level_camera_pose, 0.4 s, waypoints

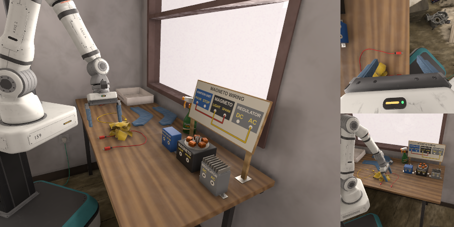R -255 326 746, 16 95 -28, -84 -1 -54, 110. Base. Camera 449, 2 35 94, 100 -5 0
R436582436516595472416499446110 B500500500

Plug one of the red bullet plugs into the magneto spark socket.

R435583436514595473412500453110
